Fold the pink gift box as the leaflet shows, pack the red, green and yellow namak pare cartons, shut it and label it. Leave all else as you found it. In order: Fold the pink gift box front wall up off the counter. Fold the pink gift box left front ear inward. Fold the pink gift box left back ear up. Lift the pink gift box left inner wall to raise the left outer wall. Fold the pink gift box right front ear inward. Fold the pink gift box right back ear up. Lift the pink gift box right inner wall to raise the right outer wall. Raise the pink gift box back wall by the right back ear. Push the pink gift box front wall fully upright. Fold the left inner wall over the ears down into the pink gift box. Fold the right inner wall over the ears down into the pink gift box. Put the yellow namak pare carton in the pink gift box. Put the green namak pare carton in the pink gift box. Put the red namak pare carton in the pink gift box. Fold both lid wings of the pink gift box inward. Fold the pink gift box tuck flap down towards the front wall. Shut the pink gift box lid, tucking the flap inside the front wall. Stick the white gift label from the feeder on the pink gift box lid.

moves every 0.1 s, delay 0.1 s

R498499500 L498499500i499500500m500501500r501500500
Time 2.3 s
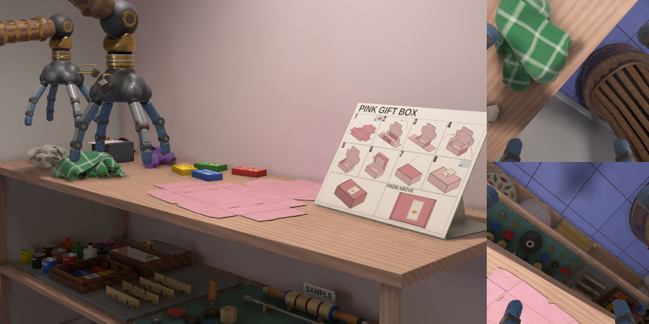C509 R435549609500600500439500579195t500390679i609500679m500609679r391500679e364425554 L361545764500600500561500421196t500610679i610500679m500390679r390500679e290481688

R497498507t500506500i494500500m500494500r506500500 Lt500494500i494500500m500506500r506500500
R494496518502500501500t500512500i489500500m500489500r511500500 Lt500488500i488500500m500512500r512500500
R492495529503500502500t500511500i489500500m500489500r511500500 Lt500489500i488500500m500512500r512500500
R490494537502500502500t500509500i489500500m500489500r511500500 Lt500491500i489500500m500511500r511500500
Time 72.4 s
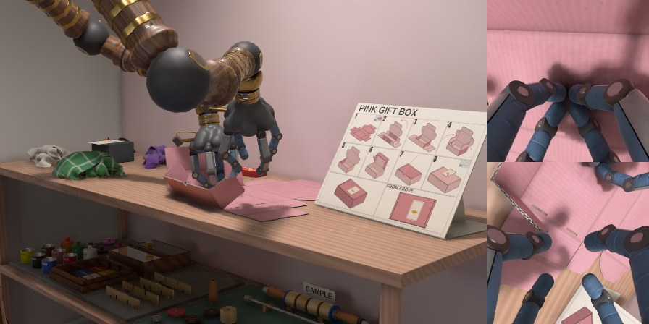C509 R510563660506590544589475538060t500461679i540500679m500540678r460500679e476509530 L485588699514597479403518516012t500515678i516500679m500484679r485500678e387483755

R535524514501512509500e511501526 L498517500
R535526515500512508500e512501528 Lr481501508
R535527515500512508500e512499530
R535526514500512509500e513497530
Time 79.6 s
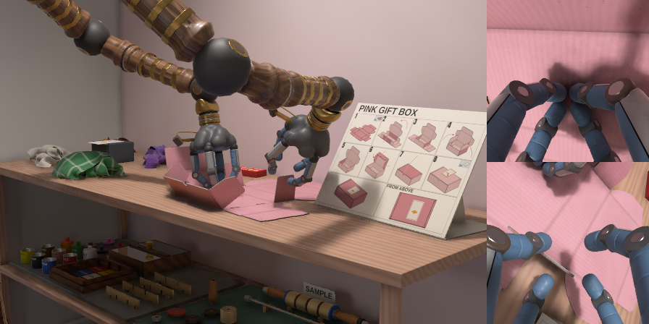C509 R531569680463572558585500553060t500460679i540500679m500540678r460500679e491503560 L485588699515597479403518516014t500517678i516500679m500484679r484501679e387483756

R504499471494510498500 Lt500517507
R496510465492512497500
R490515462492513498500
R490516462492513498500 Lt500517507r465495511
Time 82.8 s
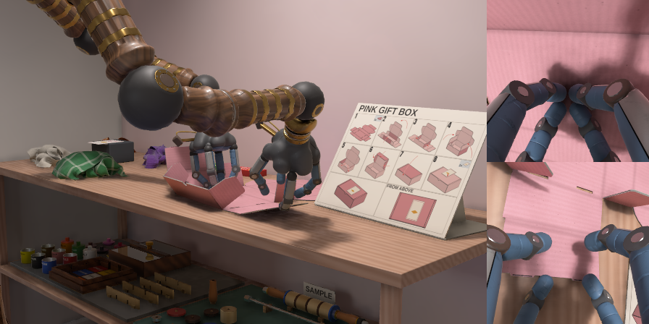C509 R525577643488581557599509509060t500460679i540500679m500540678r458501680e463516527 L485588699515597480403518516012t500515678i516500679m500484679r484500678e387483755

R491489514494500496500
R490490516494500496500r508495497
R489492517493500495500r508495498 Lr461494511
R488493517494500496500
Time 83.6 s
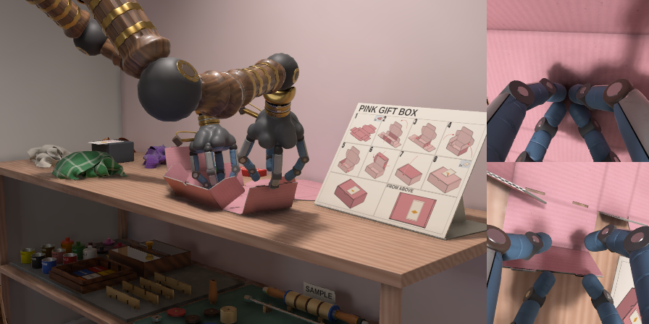C509 R520569651497590543600500508060t500460679i540500679m500540678r465498677e471513531 L485588699515597479403518516012t500515678i516500679m500484679r484500678e387483755

R515511477508499505500r498500501
R512523477509494502500r498501501
R506530481507488498500r497502501 Lt500516507
R500524490505486498500
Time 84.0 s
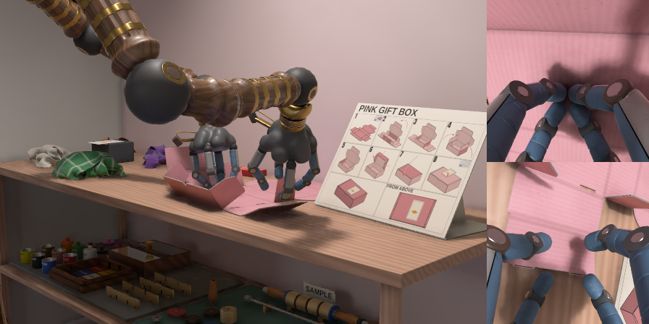C509 R525576642490585552599502515060t500460679i540500679m500540678r463498679e466513526 L485588699515597480403518516012t500515678i516500679m500484679r484500678e387483755

R498515498504486500500r498502500
R497510501503487501500e514493505
R497509501502488501500
R498505501501492500500r499500500 Lr462494512
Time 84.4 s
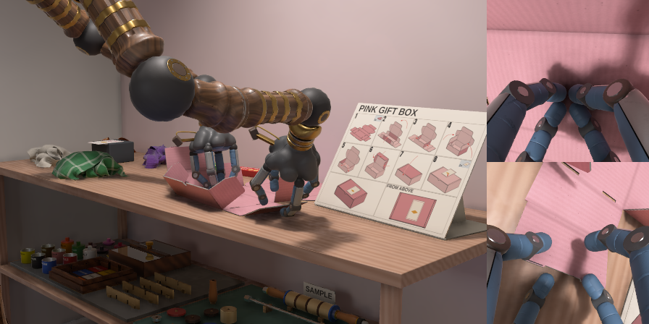C509 R524582640479581554593500536060t500460679i540500679m500540678r461500679e468512526 L485588699515597479403518516012t500515678i516500679m500484679r484500678e387483755

hold
R499500500
hold
hold
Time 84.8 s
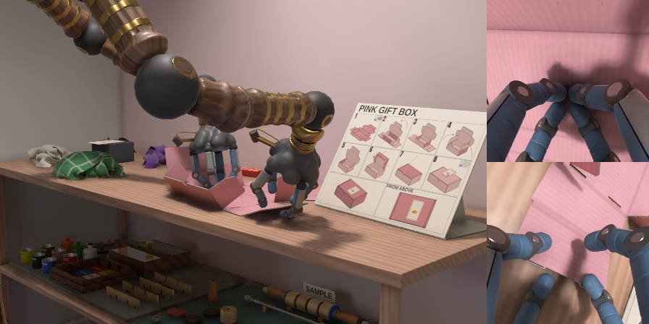C509 R523583640476581554592500540060t500460679i540500679m500540678r460500679e470511527 L485588699515597480403518516012t500515678i516500679m500484679r484500678e387483755

Lt500516507
R500501501 Lr462495511
hold
R500501501
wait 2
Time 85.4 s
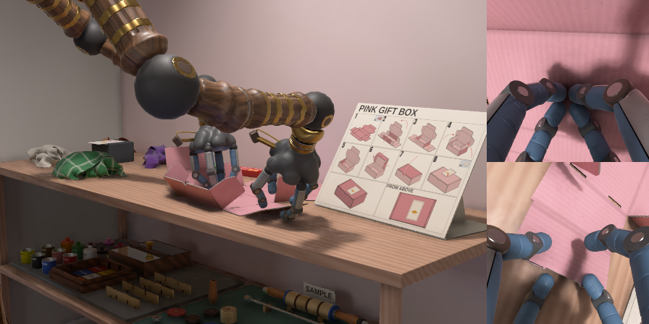C509 R524584640476581554592500540060t500460679i540500679m500540678r460500679e470511527 L485588699515597480403518516012t500515678i516500679m500484679r484500678e387483755

hold
R493500509497494498500
R486499518493489496500 Lt500517507
R485491519492488496500
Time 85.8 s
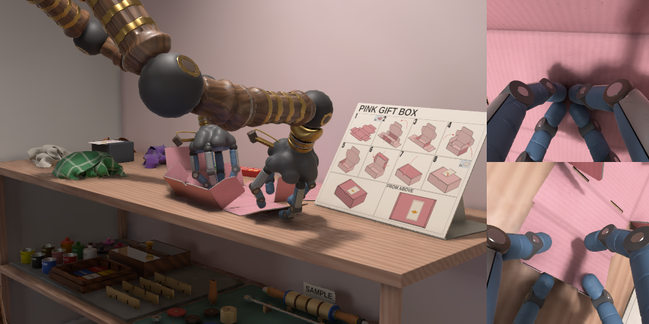C509 R521584642475583550589499546060t500460679i540500679m500540678r460500679e471511528 L485588699515597480403518516012t500515678i516500679m500484679r484500678e387483755

R488480515492489496500
R489473513494493497500e522484505
R489471513
R490471515
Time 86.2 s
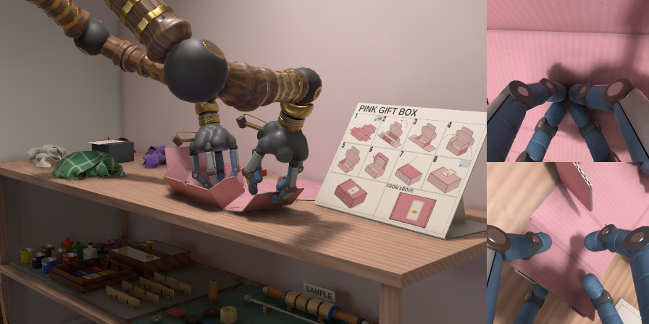C509 R516575648474589538582500557060t500460679i540500679m500540678r459500679e481505532 L485588699515597479403518516012t500515678i516500679m500484679r484500678e387483755

R489472516502500501500
R488473518504500502500r503500499 Lr463495512
R486474520505500504500
R485478523506500505500e502501508
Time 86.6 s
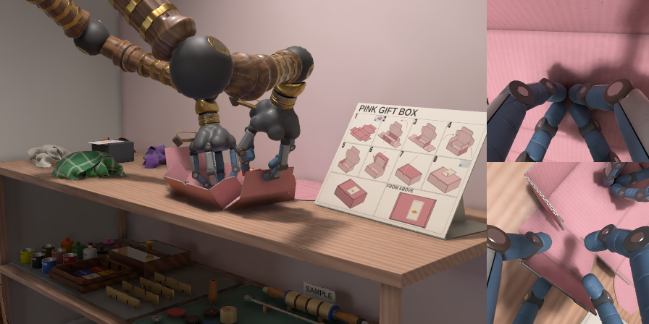C509 R511562656472587541582500557060t500460679i540500679m500540678r458500679e484503534 L485588699515597480403518516012t500516678i516500679m500484679r484500678e387483755

R484481525507500505500r504500499
R483485525508500505500 Lt500516507r463494511
R482489526508500505500
R482495527508500505500r503500499
